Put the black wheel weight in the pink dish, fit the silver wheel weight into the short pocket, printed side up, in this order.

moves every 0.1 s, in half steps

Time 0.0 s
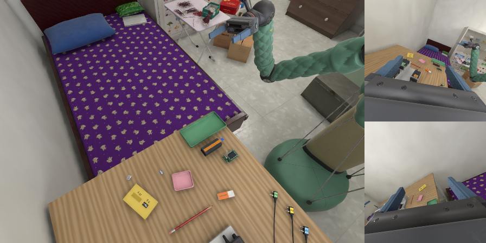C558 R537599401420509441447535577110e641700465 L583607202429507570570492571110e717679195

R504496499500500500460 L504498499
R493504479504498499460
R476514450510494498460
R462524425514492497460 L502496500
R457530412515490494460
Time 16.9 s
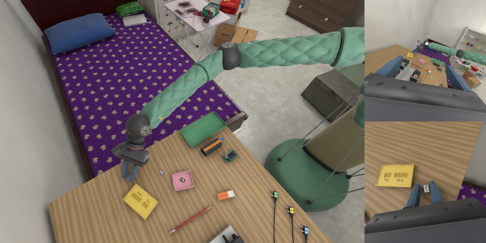C558 R449676298473572436408500539025e556632421 L583607202429507570570492571110e717679195

hold
hold
R502494500500500500483
hold
hold
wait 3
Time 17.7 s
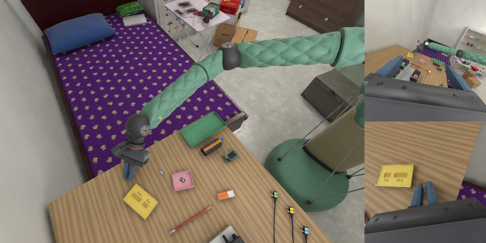C558 R449676298473572436408500538011e556632421 L583607202429507570570492571110e717679195

R502482501500508502500
R502466501500516502500
R503452497500526500500
R507452494500532500500
R508458490500536500500
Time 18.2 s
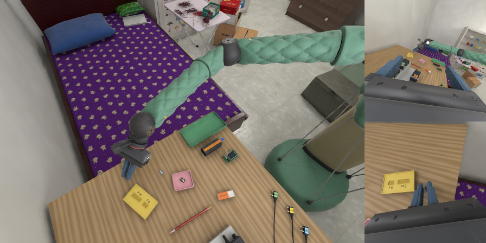C558 R449669298462572441416499554011e556627424 L583607202429507570570492571110e717679195

R509468488500538500500e492482483
R512476483500536500500
R512480483500536500500
R516486482500538500500
R516490480500538500500
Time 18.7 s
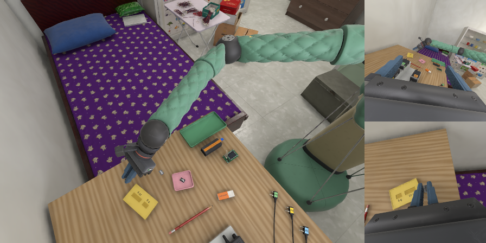C558 R452663294445572457439500579011e554624422 L583607202429507570570492571110e717679195

R518494479500538500500
R518496479500538500500
R520496479502538500500
R520496479502538501500
R520494479500538502500
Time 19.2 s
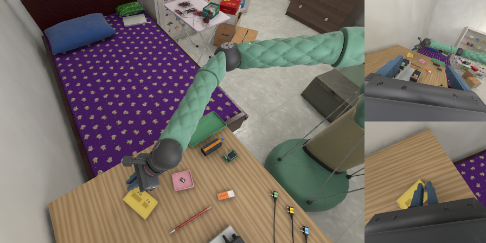C558 R455663288434572479469499595011e553626412 L583607202429507570570492571110e717679195

R520494479500538502500
R520494479500538500500
R522496478500538500500
R522496478500538500500
R522498480500538500500
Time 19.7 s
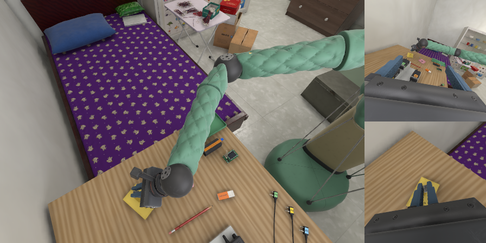C558 R460663283430572500500500600011e551629397 L583607202429507570570492571110e717679195

R522498480500538500500
R522500480502538501500e501500416
R523504482502538500500e501492418
R521508483500536500500e500484420
R518514488500536500500e500478422
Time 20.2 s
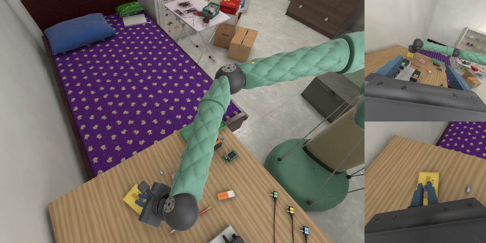C558 R465665278435572526537500593011e551627381 L583607202429507570570492571110e717679195

R516518490500532500500e503484427
R511520493500526500500e506490437
R508522498500520500500e506498445
R504516501500514500500e506502457
R504514499500510500500e507502461 L502496501
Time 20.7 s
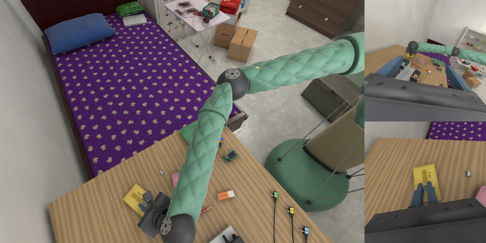C558 R467671276442572539556500583011e551623371 L583607202429507570570492571110e717679195

R502510501500508500500e504494466
R502506501e503494469
R500498502500502500500e505500476
Re505504476
hold
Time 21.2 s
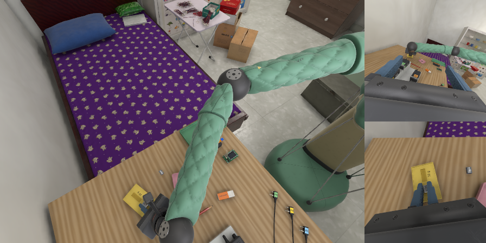C558 R467673276444571542560500580011e551621369 L583607202429507570570492571110e717679195

hold
R504498499
hold
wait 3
R502498500
R502502500500502500500
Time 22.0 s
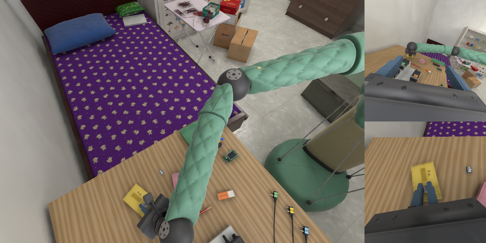C558 R467673276444572542560500580011e551621368 L583607202429507570570492571110e717679195

R502504500
R502502500
R502500501
hold
hold
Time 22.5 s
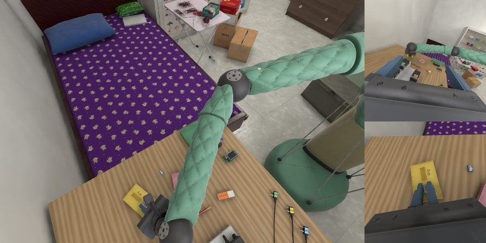C558 R467675276444572542560500580011e551622368 L583607202429507570570492571110e717679195

R502498500
hold
hold
R502498500500500500510
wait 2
R502498501
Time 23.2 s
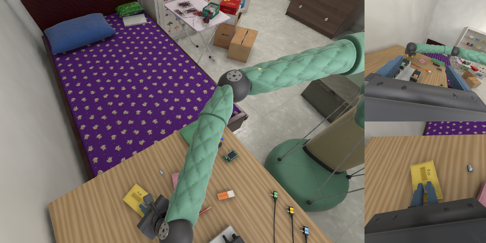C558 R467675276444571542560500580014e551622367 L583607202429507570570492571110e717679195

hold
hold
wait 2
R502476501
R505452503
R514422507e493452497
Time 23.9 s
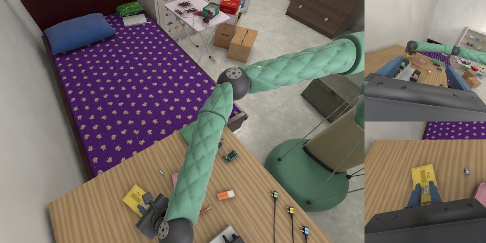C558 R467669276444572542560500580021e551620368 L583607202429507570570492571110e717679195

R526408514e490440509
R538402522
R547420524500500500500e493458524
R540438523e496458517
R531454517e497468507 Le493498504
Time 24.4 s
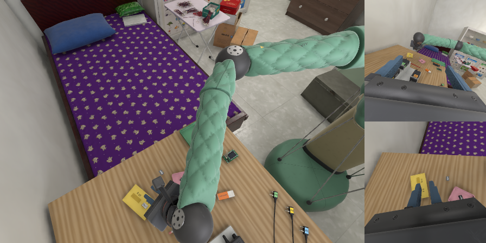C558 R476650281444571542560500580021e548605378 L583607202429507570570492571110e717679195

R519474510
hold
hold
hold
hold
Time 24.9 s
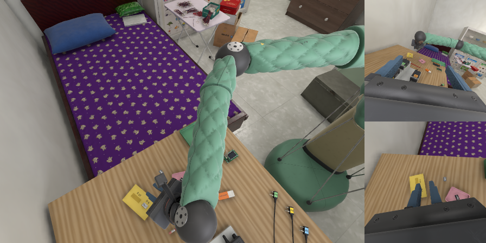C558 R478648282444571542560500580021e548602380 L583607202429507570570492571110e717679195

hold
hold
hold
R502496500
hold
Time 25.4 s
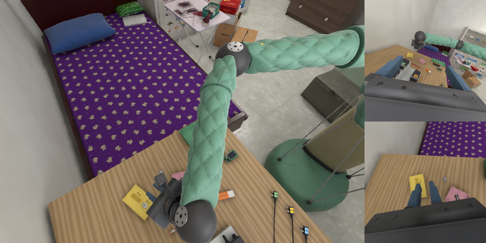C558 R478648282444571542560500580021e548602380 L583607202429507570570492571110e717679195

done
